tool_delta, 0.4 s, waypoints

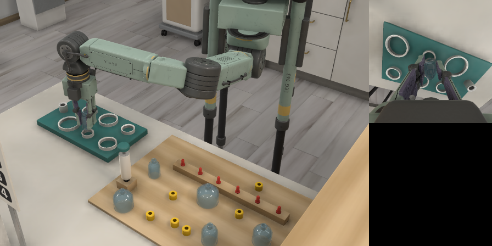R -299 809 1149, 1 100 1, -96 1 29, 26. Camera 883, 0 58 81, 100 0 0

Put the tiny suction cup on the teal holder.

R504498504500500500475
